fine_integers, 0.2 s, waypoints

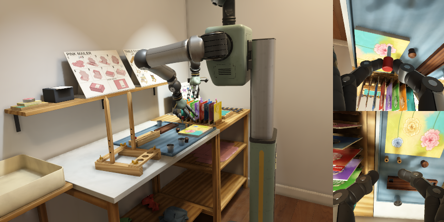R 380 -446 238, 0 0 -100, 1 100 0, 28, tips 0 -24 145, 23 101 131, 0 22 147, -23 103 129. L 390 -184 150, -1 -42 -91, 100 -1 0, 9, tips 0 13 144, 23 -86 142, 0 -13 146, -23 -89 140. Base. Camera -214 1368 560, 41 -89 -21, -91 -41 -6
38035,-44595,23824,99,31413,-28,2815,0,-2384,14508,2303,10104,13063,0,2202,14651,-2303,10267,12898,38956,-18403,15012,19867,19744,-4449,915,0,1341,14425,2303,-8585,14205,0,-1344,14586,-2303,-8873,14022,0,0,0

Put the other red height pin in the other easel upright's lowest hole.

37956,-44559,23865,111,31407,-39,2849,0,-2377,14515,2303,10340,12833,0,2300,14646,-2303,10296,12907,38907,-18404,15038,19857,19733,-4454,0,0,-600,13443,2303,-8859,14016,0,1625,12993,-2303,-8819,14087,1293,5773,770
